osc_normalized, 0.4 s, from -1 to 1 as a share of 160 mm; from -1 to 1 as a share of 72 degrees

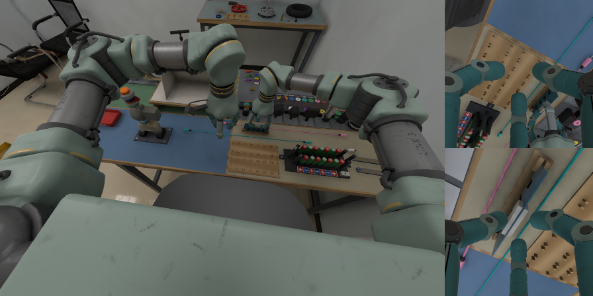R 573 -90 73, 0 0 -100, -100 -1 0, 27, tips 0 -22 147, 19 11 146, -19 11 147. L 404 56 221, 0 0 -100, 50 87 0, 33, tips 0 24 146, 21 -12 146, -22 -13 147. Base. Camera 95 10 615, 51 7 -86, 14 -99 0

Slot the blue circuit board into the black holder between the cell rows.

[-0.001, 0.000, -0.041, 0.000, 0.000, 0.000, 0.62, 0.000, 0.000, 0.000, 0.000, 0.000, 0.000, 0.000, 0.000, 0.000, 0.000, 0.000, 0.000, 0.000, 0.000, 0.000, 0.53, 0.000, 0.000, 0.000, 0.000, 0.000, 0.000, 0.000, 0.000, 0.000, 0.000, 0.000, 0.000]
